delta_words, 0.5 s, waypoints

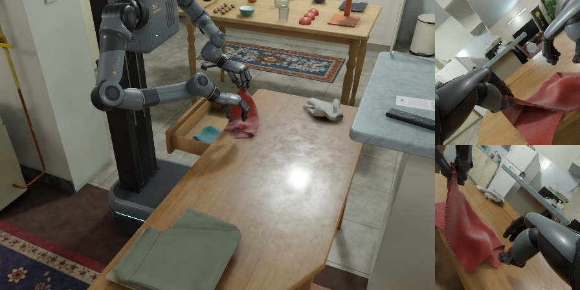R 66 851 1433, 25 97 2, 97 -25 5, 34, tips 16 22 124, 26 72 125, 6 73 125, -15 73 121. L 103 816 1620, 38 90 -23, -77 44 45, 0, tips 16 -39 124, 24 -53 126, 6 -51 126, -13 -48 121. Base. Camera 1657, -1 57 82, 100 1 0

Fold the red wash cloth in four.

R left 19 down 10 away 13 tipnear 1 ccw 3 tipright 2 open 20t500490500i501510500m500509500r499509500 L right 0t506463481i498521489m500512493r499500500 B500500500
